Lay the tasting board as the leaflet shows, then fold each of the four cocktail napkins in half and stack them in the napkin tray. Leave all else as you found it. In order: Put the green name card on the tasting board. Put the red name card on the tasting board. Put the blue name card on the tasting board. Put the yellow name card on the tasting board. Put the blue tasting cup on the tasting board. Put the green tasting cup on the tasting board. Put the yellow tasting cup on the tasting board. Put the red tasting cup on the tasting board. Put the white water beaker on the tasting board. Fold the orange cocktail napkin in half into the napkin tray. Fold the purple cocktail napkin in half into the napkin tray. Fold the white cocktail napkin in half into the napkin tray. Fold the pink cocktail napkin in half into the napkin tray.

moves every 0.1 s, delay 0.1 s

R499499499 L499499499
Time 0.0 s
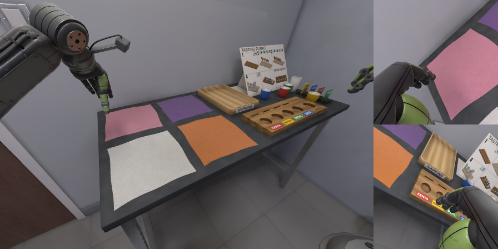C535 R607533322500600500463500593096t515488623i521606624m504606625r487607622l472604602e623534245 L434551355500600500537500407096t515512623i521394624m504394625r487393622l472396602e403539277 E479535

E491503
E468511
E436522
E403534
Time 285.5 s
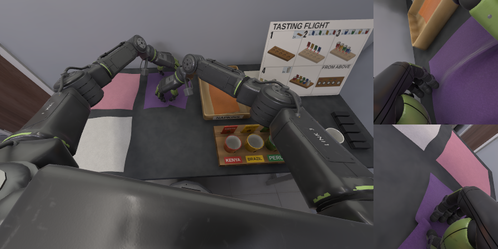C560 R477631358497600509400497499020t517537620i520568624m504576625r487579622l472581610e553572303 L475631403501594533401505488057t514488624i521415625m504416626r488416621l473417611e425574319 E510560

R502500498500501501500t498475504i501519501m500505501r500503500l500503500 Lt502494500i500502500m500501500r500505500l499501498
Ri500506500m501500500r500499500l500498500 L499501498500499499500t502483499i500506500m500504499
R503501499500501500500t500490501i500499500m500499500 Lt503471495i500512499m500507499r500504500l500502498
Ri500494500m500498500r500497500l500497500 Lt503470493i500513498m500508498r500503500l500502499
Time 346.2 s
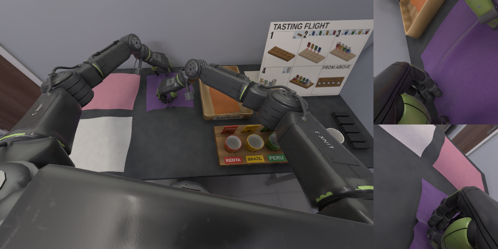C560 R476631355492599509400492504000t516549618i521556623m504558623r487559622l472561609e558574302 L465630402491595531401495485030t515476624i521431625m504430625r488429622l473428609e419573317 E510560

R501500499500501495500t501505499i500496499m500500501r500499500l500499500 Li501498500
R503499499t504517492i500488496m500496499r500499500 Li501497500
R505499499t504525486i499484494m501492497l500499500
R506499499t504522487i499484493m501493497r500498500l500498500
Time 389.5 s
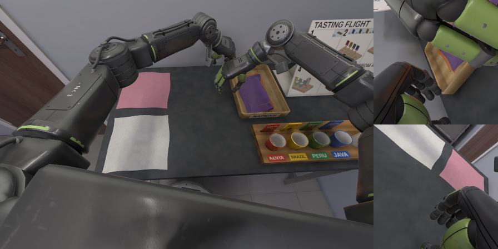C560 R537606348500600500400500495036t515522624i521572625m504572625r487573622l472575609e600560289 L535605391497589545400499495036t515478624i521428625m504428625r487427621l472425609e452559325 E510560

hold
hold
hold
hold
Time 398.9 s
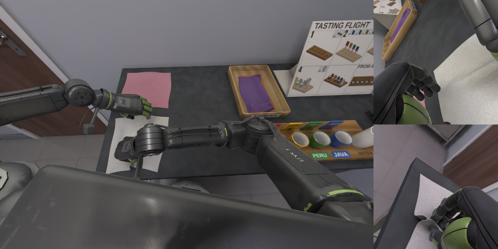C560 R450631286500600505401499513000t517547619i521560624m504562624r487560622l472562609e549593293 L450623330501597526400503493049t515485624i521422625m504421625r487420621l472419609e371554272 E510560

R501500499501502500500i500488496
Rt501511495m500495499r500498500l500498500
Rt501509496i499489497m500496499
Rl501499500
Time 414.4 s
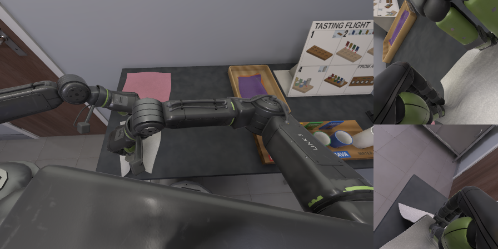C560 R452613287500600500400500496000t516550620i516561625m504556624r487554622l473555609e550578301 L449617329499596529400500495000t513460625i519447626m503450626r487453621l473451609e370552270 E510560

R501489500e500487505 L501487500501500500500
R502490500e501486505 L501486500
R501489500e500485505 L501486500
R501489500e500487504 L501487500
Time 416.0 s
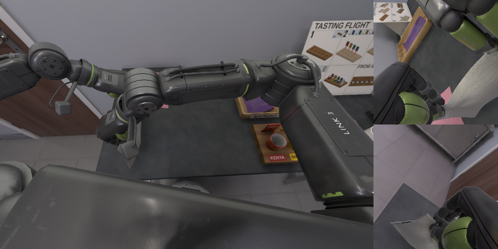C560 R453598289500600500400500496000t516550620i516561625m504556624r487554622l473555609e552553307 L449598332499595531400500495000t513460625i519447626m503450626r487453621l473451609e370550269 E510560

hold
hold
R501499499
hold
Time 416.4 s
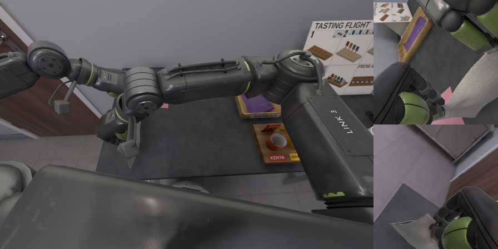C560 R453598289500600500400500495000t516550620i516561625m504556624r487554622l473555609e552552307 L449598332499595531400500495000t513460625i519447626m503450626r487453621l473451609e370550269 E510560

hold
hold
hold
B501496500
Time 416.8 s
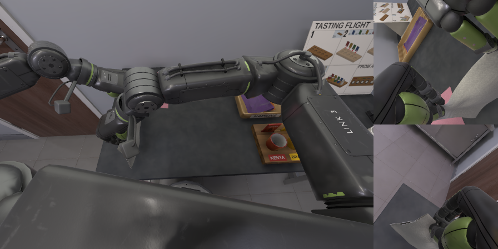C560 R453598289500600500400500496000t516550620i516561625m504556624r487554622l473555609e552552307 L449598332499595531400500495000t513460625i519447626m503450626r487453621l473451609e370550269 E510560

B504484500
L503498499 B508469500
B511457500
B513449500
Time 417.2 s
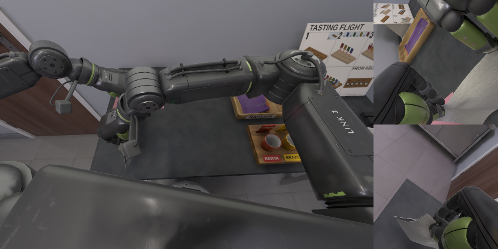C560 R455598289500600500400500496000t516550620i516561625m504556624r487554622l473555609e556552307 L451598332499595531400501495000t513460625i519447626m503450626r487453621l473451609e372550271 E510560

B514446500
B513448500
L496500499500500500500 B511456500
B508468500
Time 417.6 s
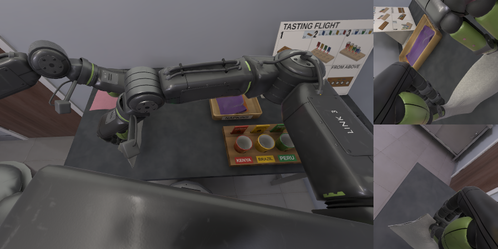C560 R452597289499600500400499495000t516550620i516561625m504556624r487554622l473555609e550552307 L448597332498595531400500495000t513460625i519447626m503450626r487453621l473451609e368550269 E510560

B505483500
hold
hold
hold
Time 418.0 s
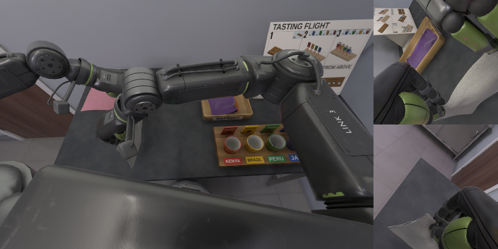C560 R452598289500600500400500495000t516550620i516561625m504556624r487554622l473555609e551552307 L448598332498595531400500495000t513460625i519447626m503450626r487453621l473451609e369550269 E510560

hold
hold
L505498499
hold
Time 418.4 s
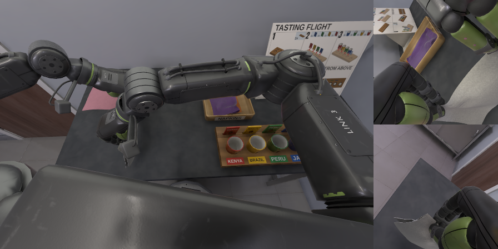C560 R453597289500600500400500496000t516550620i516561625m504556624r487554622l473555609e552552307 L449597332498595531400500495000t513460625i519447626m503450626r487453621l473451609e370550270 E510560

hold
hold
hold
hold
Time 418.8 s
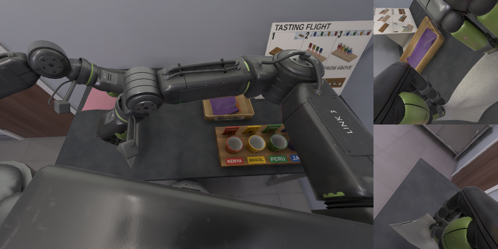C560 R453598289500600500400500495000t516550620i516561625m504556624r487554622l473555609e552552307 L449598332499595531400500495000t513460625i519447626m503450626r487453621l473451609e370550269 E510560

hold
hold
hold
R501499499 L502499500
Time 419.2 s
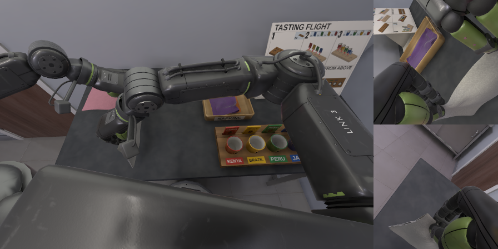C560 R453598289500600500400500496000t516550620i516561625m504556624r487554622l473555609e552552307 L449598332499595531400500495000t513460625i519447626m503450626r487453621l473451609e370550270 E510560

R505499503 L505499503
R510499509 L510498508501500500500
R515499514 L515498514
R519499517 L518499517502500500500
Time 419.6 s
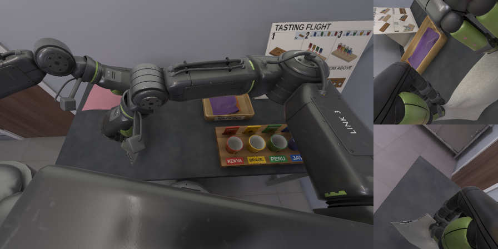C560 R457598293500600500400500496000t516550620i516561625m504556624r487554622l473555609e556553307 L453597336499595531400500495000t513460625i519447626m503450626r487453621l473451609e372551275 E510560

R520499519 L520499518
R519499519 L519499518502500500500
R518499518 L518498518502500500500
R519498518 L519498518502500500500
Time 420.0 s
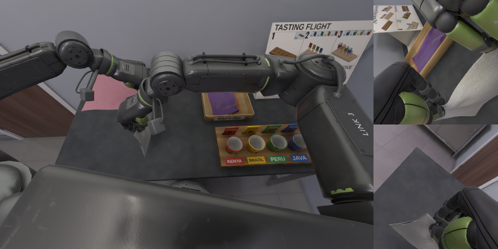C560 R464598302500600500400500496000t516550620i516561625m504556624r487554622l473555609e565554306 L461597344499594534400500495000t513460625i519447626m503450626r487453621l473451609e377554286 E510560

R519498518 L519499518503500500500
R519499518 L519499518
R520499519 L520498518502500500500
R520499519 L519498518502500501500
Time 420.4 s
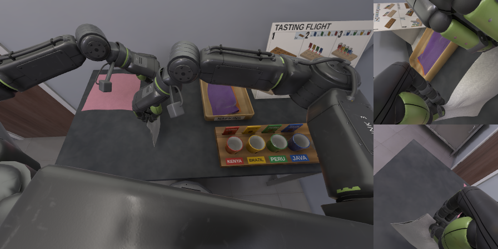C560 R473597311500600500400500496000t516550620i516561625m504556624r487554622l473555609e572556304 L469597353499593536400500495000t513460625i519447626m504450626r487453621l473451609e384556296 E510560

R519499518 L519498518502500500500
R518499518e511499497 L519499518502500500500e518500519
R519499518 L519498518502500500500
R520498518 L519498518503500500500
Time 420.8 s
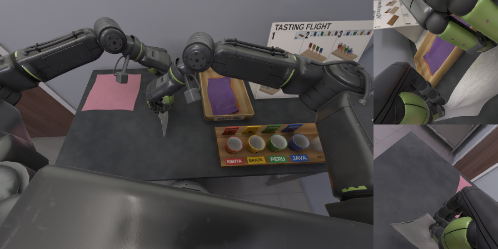C560 R481597319500600500400500496000t516550620i516561625m504556624r487554622l473555609e577556302 L477597362498592538400500495000t513460625i519447626m504450626r487453621l473451609e392557304 E510560

R520499518 L519499519
R519499519 L519499518502500500500
R519499519 L519498518502500500500
R519499518 L519498518502500500500
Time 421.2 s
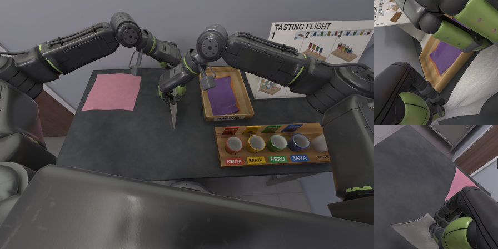C560 R489597328500600500400500496000t516550620i516561625m504556624r487554622l473555609e581557301 L485597371498591541400500495000t513460625i519447626m504450626r487453621l473451609e400558311 E510560

R519498518 L519498518502500500500
R519498518 L519499518502500500500
R519499518 L519499518503500500500
R519499518 L519498518
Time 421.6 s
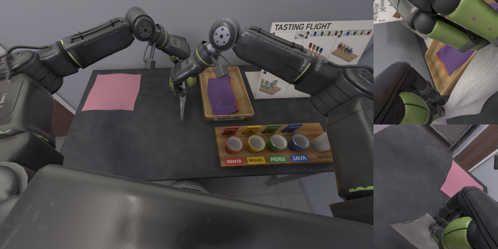C560 R497597337500600500400500496000t516550620i516561625m504556624r487554622l473555609e584558300 L493597380498590543400500495000t513460625i519447626m504450626r487453621l473451609e410558316 E510560

R517498516e501497500 L517498516502500500500e520496510
R514499513 L514498513e518497508
R510499509 L510498509502500500500
R507499506 L507499505
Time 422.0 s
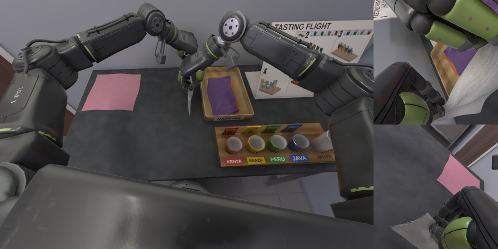C560 R503597343500600500400500496000t516550620i516561625m504556624r487554622l473555609e584557299 L499597386498589545400500495000t513460625i519447626m504450626r487453621l473451609e417558320 E510560

R504499502 L504499502
hold
hold
R500499499
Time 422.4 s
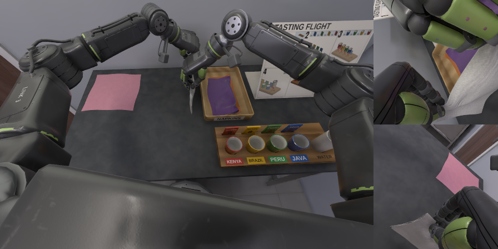C560 R504597344500600500400500496000t516550620i516561625m504556624r487554622l473555609e584557299 L500597387498589546400500495000t513460625i519447626m504450626r487453621l473451609e418558320 E510560

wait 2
R504499499 L503499499
R508500499 L507500499
R511502498 L512500499
R514502498 L515501498
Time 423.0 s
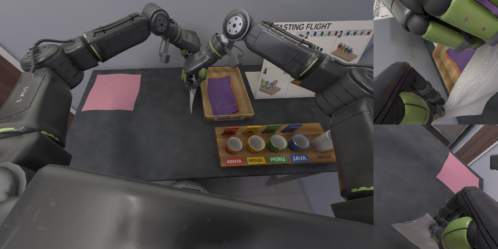C560 R506598345500600500400500496000t516550620i516561625m504556624r487554622l473555609e586558298 L502597387498589546400500495000t513460625i519447626m504450626r487453621l473451609e421558321 E510560

R515502499 L515501499
R515502500 L515501499
R514502499 L514501499
R514502499 L514501499
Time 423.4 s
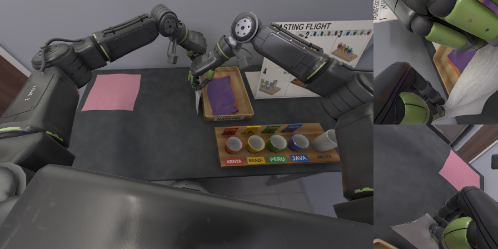C560 R512599345500600500400500496000t516550620i516561625m504556624r487554622l473555609e590559296 L509598387498589545400500495000t513460625i519447626m504450626r487453621l473451609e426558323 E510560

R513502499 L514501499
R513502499 L514501499
R514502499 L514501499
R514502499 L514501499
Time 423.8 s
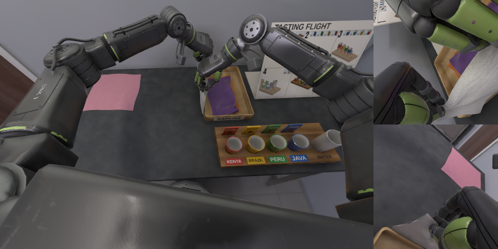C560 R518601345500600500400500496000t516550620i516561625m504556624r487554622l473555609e594560294 L515599388498589545400500495000t513460625i519447626m504450626r487453621l473451609e431559324 E510560

R514502499 L513502499
R514502499 L514502499
R514502499e506498497 L514502499
R514502500 L513502499e514498502
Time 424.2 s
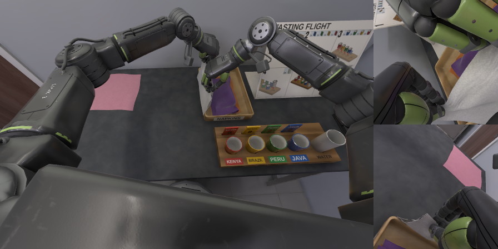C560 R524602345499600500400499496000t516550620i516561625m504556624r487554622l473555609e597561292 L521601388498589545400500495000t513460625i519447626m504450626r487453621l473451609e437560324 E510560

R513503500 L513502499
R513503499 L513502500
R512504499 L512505499
R512505500 L512505499
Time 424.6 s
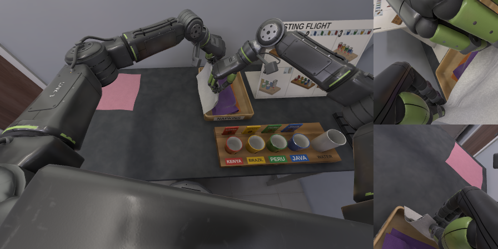C560 R530603345499600500400500496000t516550620i516561625m504556624r487554622l473555609e600561290 L527602388498589545400500495000t513460625i519447626m504450626r487453621l473451609e442559325 E510560

R512506500 L512505499
R512505499 L512505499
R511504499 L510505499
R509504499 L508503499
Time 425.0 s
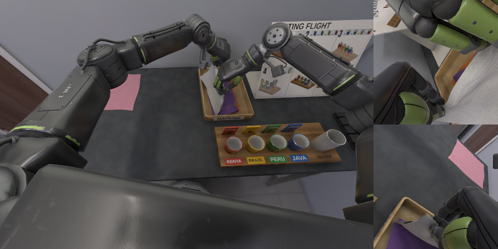C560 R536606346499600500400499496000t516550620i516561625m504556624r487554622l473555609e602563287 L532605388498589545400500495000t513460625i519447626m504450626r487453621l473451609e448560325 E510560

R506503499 L506502500
R503501499 L504501499
R501500499 L501500499
hold
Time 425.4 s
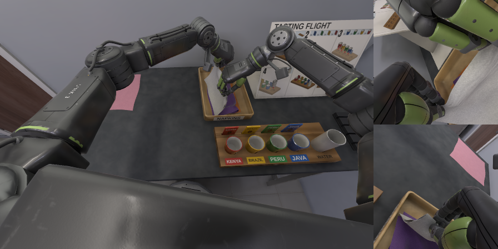C560 R538608346499600500400499496000t516550620i516561625m504556624r487554622l473555609e603563287 L535607388498589546400500495000t513460625i519447626m504450626r487453621l473451609e450561324 E510560

hold
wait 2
R498498499 L498498498
L497498498
hold
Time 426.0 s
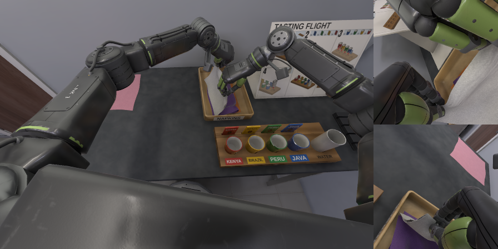C560 R538608346499600500400500496000t516550620i516561625m504556624r487554622l473555609e603563287 L535606388498589546400500495000t513460625i519447626m504450626r487453621l473451609e450561324 E510560

hold
L499499499
hold
R500500499 L500500499
R502501499 L502501499
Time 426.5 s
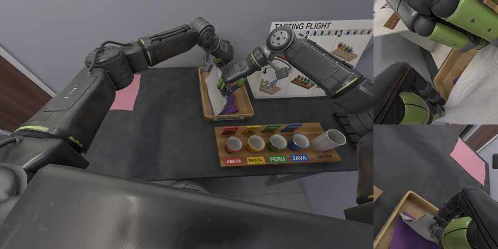C560 R538608346500600500400500496000t516550620i516561625m504556624r487554622l473555609e603563287 L535607388498589546400500495000t513460625i519447626m504450626r487453621l473451609e450561324 E510560

R505503499 L505503498
R507505498 L507505498
R508506498 L508507498
R509506498 L508507498
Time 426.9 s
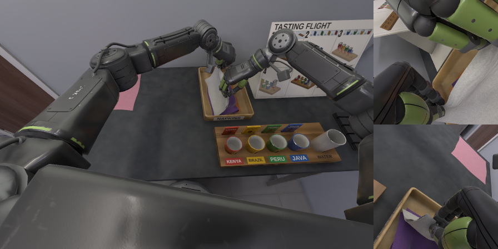C560 R541610346499600500400500496000t516550620i516561625m504556624r487554622l473555609e604564285 L538609388498589545400500495000t513460625i519447626m504450626r487453621l473451609e453562324 E510560

R508506498 L508506498
R508506499 L507506499
R508506499 L508506498
R508506498 L508506498
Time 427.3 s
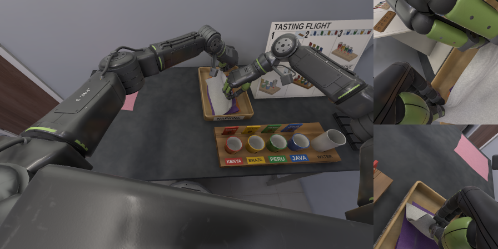C560 R545613345499600500400499496000t516550620i516561625m504556624r487554622l473555609e605566284 L542613388498589545400500495000t513460625i519447626m504450626r487453621l473451609e458564323 E510560

R508507498 L507507498
R508507498 L507507498
R507507498 L507507498
R506507498e501498500 L507507498
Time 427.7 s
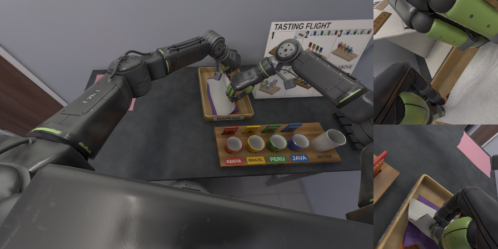C560 R549617345499600500400499496000t516550620i516561625m504556624r487554622l473555609e606567282 L546617388498589545400500495000t513460625i519447626m504450626r487453621l473451609e463566322 E510560

R506507498 L506507498
R506507498 L506507498
R505508498 L506508498
R505509499 L505508498
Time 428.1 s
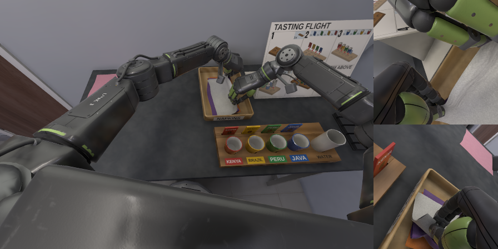C560 R552621345499600500400499496000t516550620i516561625m504556624r487554622l473555609e608568281 L549621388498589545400500495000t513460625i519447626m504450626r487453621l473451609e468567320 E510560

R505508499 L504507498
R503507498 L503506499
R502505498 L503505499
R501504499 L501503498
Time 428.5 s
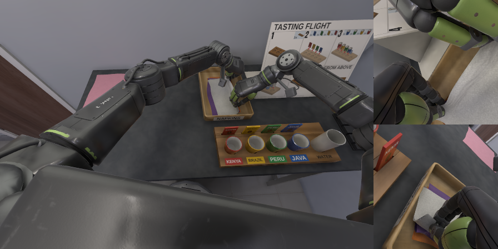C560 R554625344499600500400499496000t516550620i516561625m504556624r487554622l473555609e608569280 L551624388498589545400500495000t513460625i519447626m504450626r487453621l473451609e472569318 E510560

R501502499 L500501498
L499500498
hold
hold
hold
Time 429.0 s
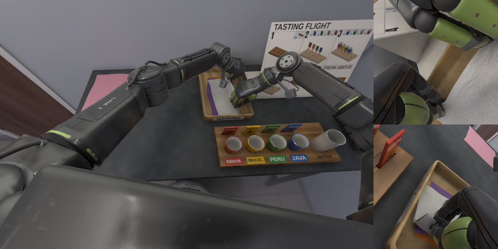C560 R555626344499600500400499496000t516550620i516561625m504556624r487554622l473555609e608570280 L552625388498589546400500496000t513460625i519447626m504450626r487453621l473451609e473569318 E510560

hold
hold
hold
L497498498
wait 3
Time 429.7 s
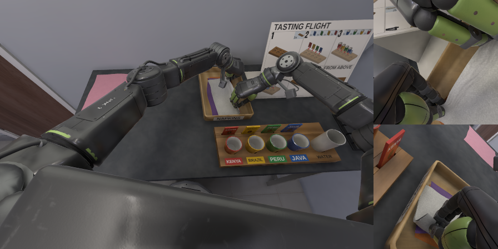C560 R555626344499600500400499496000t516550620i516561625m504556624r487554622l473555609e608570280 L551625388498589545400500495000t513460625i519447626m504450626r487453621l473451609e472569318 E510560

Rt504524486
Rt503515492i503482493m500496498r500503500l500503500 Lt503485495i501509497m501502498r500496501l499496500
Rt500495501i504493498m500503501r500507500l500507500 Lt502500498i502498499m500493499r500492500l499491501
Rt499481505i504502500m500508502r500508499 Lt502510499i502489500m500489499r499481502l499485500
Rt498479505i503503500m500509502r500508500l500507500 Lt501512499i501486500m500488499r500485501
Rt499481504i501505501m500506501l500506500 Li500490499r500491500l501494499
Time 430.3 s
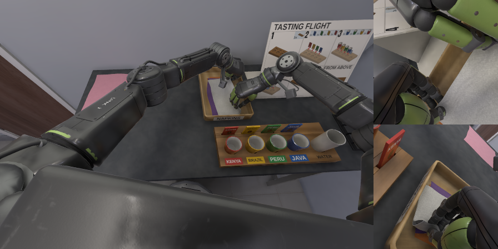C560 R555626344499600500400499496012t515535624i521562625m504562625r487562621l473563609e608570280 L551625388498589546400500495013t515467624i521438626m504439625r487437623l472438609e472569318 E510560

Rt500493501m500502500l500504500 Lt500504500i500497499l501495500
Rt500499500i500501500 Li500501499m500499500
Li500501500
hold
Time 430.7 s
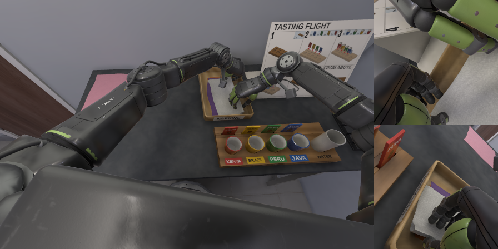C560 R555626344499600500400499496021t515529625i521564625m504564625r487564622l473567609e608570280 L551625388498589546400500496020t515471624i521436625m504435625r487435622l473433609e472569318 E510560

Rt500501500
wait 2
R499494499 L499494498
R499489499 L499489499
R498484499 L498484499
R497482500 L496482498
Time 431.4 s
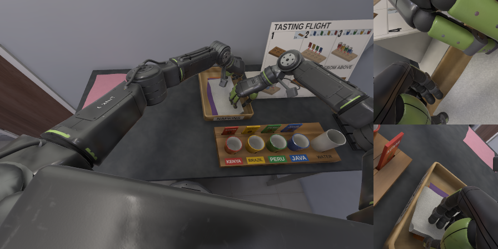C560 R555623344499600500400499496020t515529625i521564625m504564625r487564622l473567609e608568280 L552622388498589545400500496020t515471624i521436625m504435625r487435622l473433609e471568318 E510560

R494482500 L492482498
R490484499 L488484498e486491507
R487485498 L486484498
R486485499 L485484498
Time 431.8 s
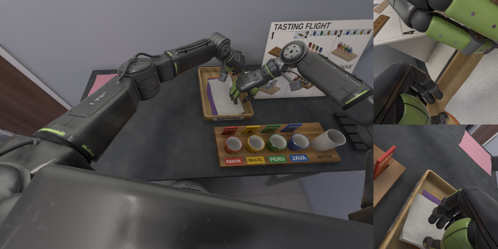C560 R552616344499600500400499496020t515529625i521564625m504564625r487564622l473567609e608566281 L548615388498589546400500495020t515471624i521436625m504435625r487435622l473433609e464564322 E510560

R486486499 L486486498
R485486498 L486485498
R486486498 L486486498
R486485499 L485486498
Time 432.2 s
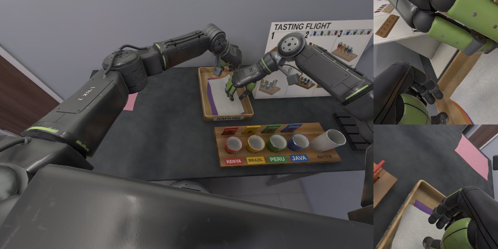C560 R546610344500600500400500496020t515529625i521564625m504564625r487564622l473567609e606564283 L543609387498589546400500495020t515471624i521436625m504435625r487435622l473433609e457561324 E510560

R487487499 L487487498
R489489498 L489489498
R492492498 L492492498
R494494499 L494494499
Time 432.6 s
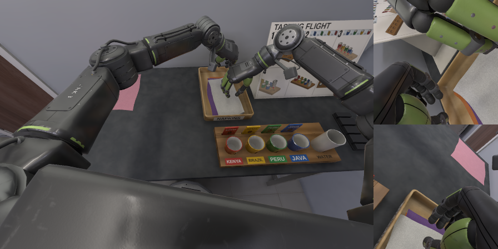C560 R542605344500600500400500496020t515529625i521564625m504564625r487564622l473567609e605562285 L538604387498589546400500495020t515471624i521436625m504435625r487435622l473433609e452560325 E510560

R496496499 L496496499
hold
hold
hold
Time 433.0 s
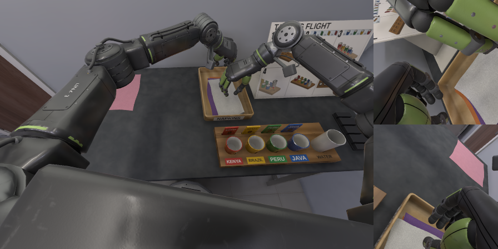C560 R540604344499600500400500496020t515529625i521564625m504564625r487564622l473567609e605562285 L537603387498589546400500495020t515471624i521436625m504435625r487435622l473433609e451559325 E510560

hold
hold
L500499499
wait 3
B499503501
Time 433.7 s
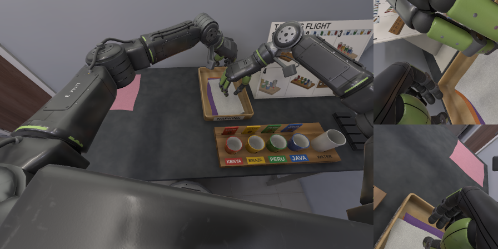C560 R540604344499600500400500496020t515529625i521564625m504564625r487564622l473567609e605562285 L537603387498589546400500495020t515471624i521436625m504435625r487435622l473433609e451559325 E510560

B498513503
L497499499 B495527507
B492541510
B490550513
